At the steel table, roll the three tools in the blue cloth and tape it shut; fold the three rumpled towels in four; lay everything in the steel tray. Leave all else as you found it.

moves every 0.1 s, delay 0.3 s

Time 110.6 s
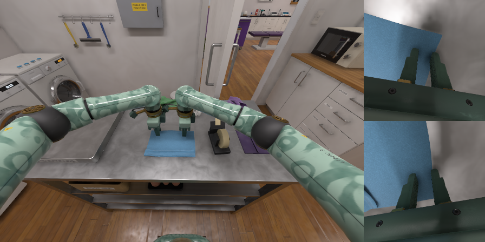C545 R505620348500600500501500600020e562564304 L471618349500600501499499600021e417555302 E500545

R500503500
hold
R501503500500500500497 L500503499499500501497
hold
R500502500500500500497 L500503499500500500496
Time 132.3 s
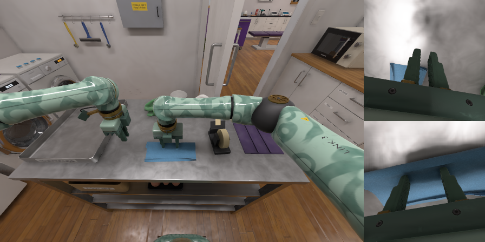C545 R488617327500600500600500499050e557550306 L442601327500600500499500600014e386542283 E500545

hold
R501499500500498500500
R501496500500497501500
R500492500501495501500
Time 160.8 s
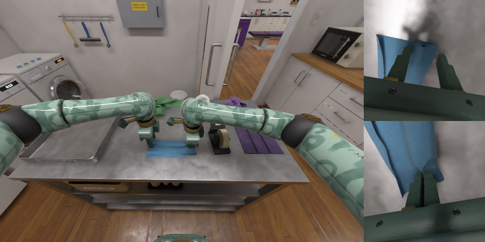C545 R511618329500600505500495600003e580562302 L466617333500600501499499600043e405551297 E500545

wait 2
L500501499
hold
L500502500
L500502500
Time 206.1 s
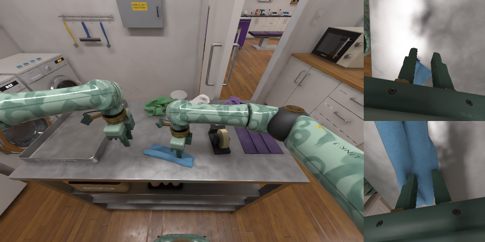C545 R500619318500599490520510597024e569557305 L447601322499600499499501600024e387541285 E500545

hold
hold
hold
R500501499 L502500500500501500500
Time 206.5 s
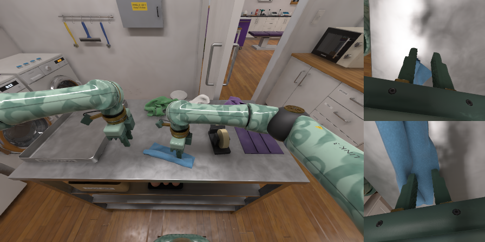C545 R499619318500599490520510597024e569557305 L447601322499600499499501600024e387541285 E500545

L506502501501502500500
R500500500 L511504503501504500500
R501498500501499500500 L515505504500506499500
R501497500502499500500 L518507506500507499500
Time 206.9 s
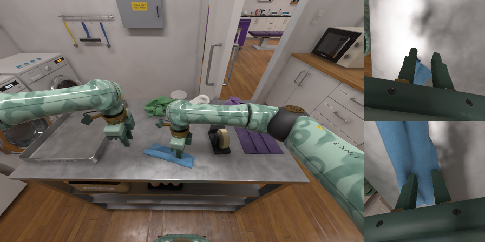C545 R499619318500599490520510597024e569557305 L448601322499600499500501600024e387541285 E500545

R501496500502500500500 L520508506500508500500
R501496500502502500500 L521509505501508500500
R502496501502502500500 L520509504501508500500
R503497500502503500500 L519510504500507499500
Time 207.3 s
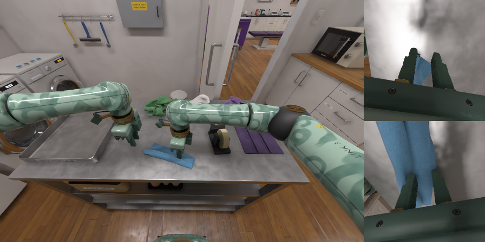C545 R500618318500600491519509598025e570557305 L454604324500600500508500600024e392543289 E500545

R503497500502505499500 L518510503500506499500
R504497500503505499500 L517510503501506500500
R504498499503505500497 L516510503501506500500
R503498499502505500500 L514510502500505500500
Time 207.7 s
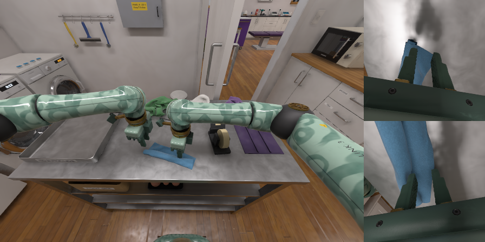C545 R500617319500600494523506597025e571555305 L463608327500600500520500598024e399546294 E500545

R503498500502504500500 L512508502500505500500
L509505501
R501499499501501500500 L506503500500502500500
R501499499
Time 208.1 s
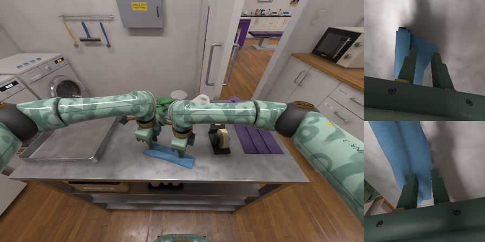C545 R502616319500600498530502595022e572554305 L470613328500600500528500596024e405550297 E500545

hold
hold
hold
R500500500500501500500 L500501500500500500497
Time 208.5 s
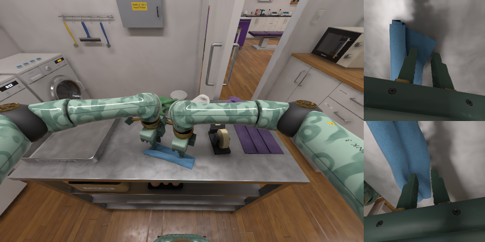C545 R503615319500600500533500595022e574553305 L473614329500600500532500595024e408551298 E500545

R500502500 L500502500500501500500
R500503499500501500500 L500503501500503500500
R500504499500502500500 L500503501500504500500
R500505500499502500500 L500504501500503500500
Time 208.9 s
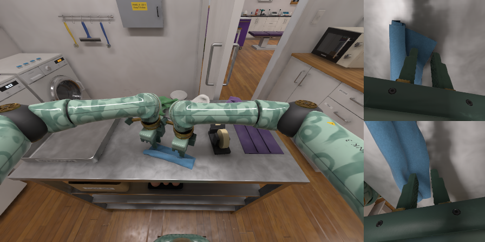C545 R503616319500600500533500594022e574553305 L473615329500600500532500595021e408551298 E500545

R500504500499502501500 L501504501500503500500
R499503499 L501503501500503499500
R500502499500501500500 L500502500
L500501500500501500500
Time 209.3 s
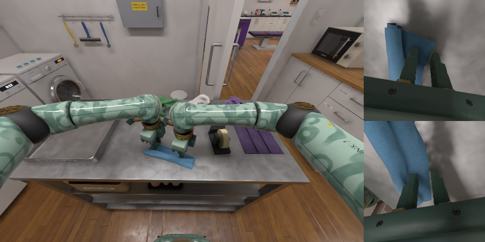C545 R503618319500600499536501593022e573554305 L472617330500600500537500593021e409553298 E500545

R500500500 L500500500
hold
hold
hold
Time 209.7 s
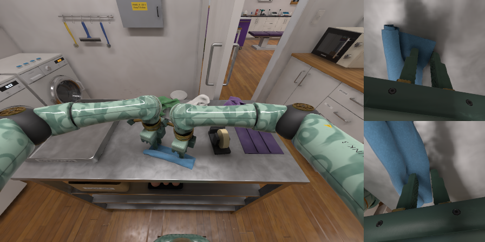C545 R503619319500600499537501593022e574555305 L473618330500600499540500592021e409554298 E500545

R500501499 L500501500
R500502499 L500502500
R500502500 L500502499
R500502500 L500502499
R500503500 L500503499
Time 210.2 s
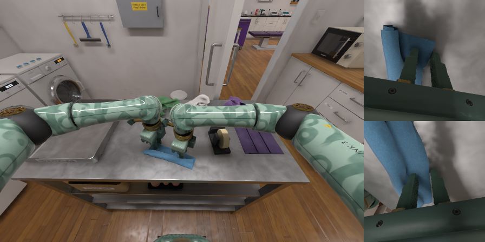C545 R503619319500600499537501593022e573556305 L473618330500600499540500592021e409554298 E500545

hold
hold
hold
R501502500
hold
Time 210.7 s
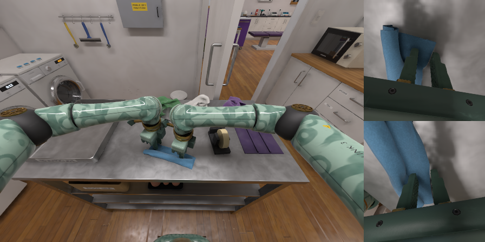C545 R503619319500600499537501593022e573556305 L473618330500600500540500592021e409554298 E500545

hold
R500502500500500500495 L500503499500500500495
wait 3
R501503499500500500495 L500502500499500500495
hold
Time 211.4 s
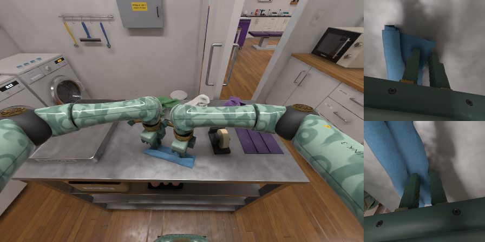C545 R502619319499600499537501593017e573556305 L473618330500600500540500592017e409554298 E500545

L500503500
R500502500
R500502500500500499497 L500503499500500500497
hold
R501503500500500500497 L499502500500500500497
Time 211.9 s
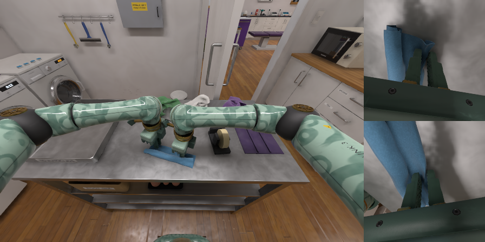C545 R503619319499600499537501593012e574556305 L473618330500600500540500592012e409554298 E500545

hold
L500503500500500500497
hold
R501502500500500499497
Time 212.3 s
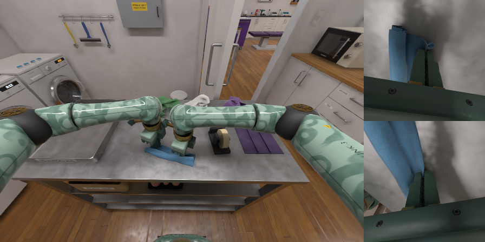C545 R502619319500600499537501593004e573556305 L473618330500600500540500592002e409554298 E500545

L499503500499500500504
R500503500
hold
hold
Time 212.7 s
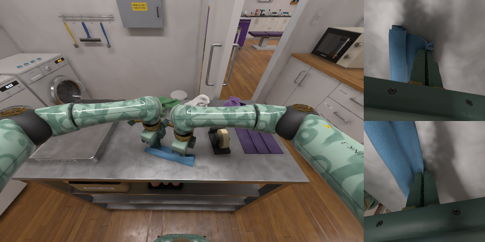C545 R503619319500600499537501593002e573556305 L473618330500600500539500592002e409554298 E500545

R501503500500500500504
hold
hold
hold
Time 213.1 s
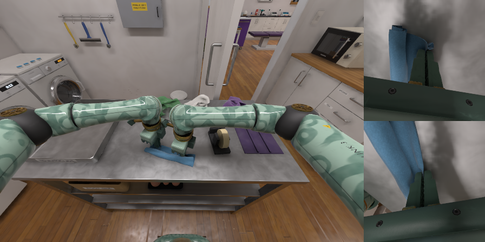C545 R502619319500600499537501593002e573556305 L473618330500600499540500592002e409554298 E500545

hold
R500502500 L500502499501500500500
R500500500 L499500499501499500500
R500498500501499499500 L499497498501498500500
R500495499502499499500 L500494497502498500500
R500494499503499499500 L500493497503499500500
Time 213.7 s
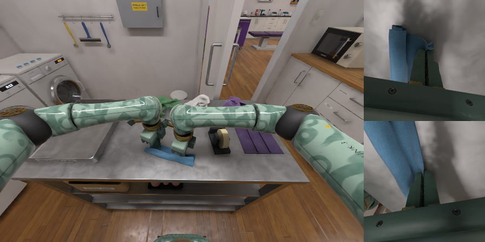C545 R502619319500600499537501593003e573556305 L473618330500600500539499592002e409554298 E500545

R500494499503499498500 L499493497503499499500
R499495498503499498500 L499494497503499499500
R499495498503500499500 L499494496503500499500
R500495498504500499500 L499494495503500498500
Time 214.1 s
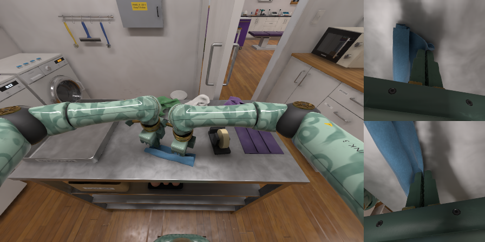C545 R502617319501600503535497593003e573554305 L473616329501600504537496593002e407553298 E500545

R500496497504500498500 L499494495504500498500
R499496497504500498500 L498496495504500499500
R499496497504500499500 L498497495504500499500
R499498496504500499500 L499498494503500498500
